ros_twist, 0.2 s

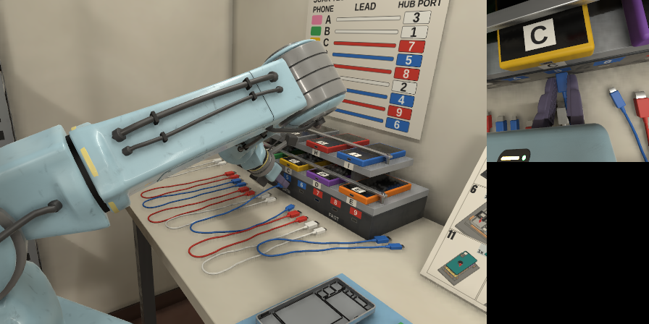R 717 -133 860, 61 -42 -67, -58 -82 -1, 15. Base. Camera -95 -330 1213, 88 33 -34, 37 -93 3

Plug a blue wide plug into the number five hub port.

twist: {linear: {x: -0.001, y: -0.002, z: 0.002}, angular: {x: -0.02, y: -0.01, z: -0.02}}
gripper: {position: 0.030}
cmd_vel: {linear: {x: 0.000, y: 0.000}, angular: {z: 0.00}}
